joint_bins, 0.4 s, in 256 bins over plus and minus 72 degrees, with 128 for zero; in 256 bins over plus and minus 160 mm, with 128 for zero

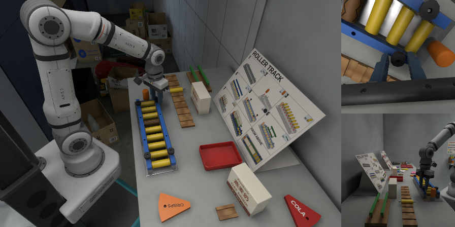R joints 18 4 124 0 52 -9, 424 -116 65, 1 0 -100, 15 99 0, 33. Torso joints 360. Base. Camera -152 -588 683, 60 41 -69, 56 -83 -1

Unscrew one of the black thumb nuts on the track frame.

127 128 128 127 128 209 76 128 128 128 128
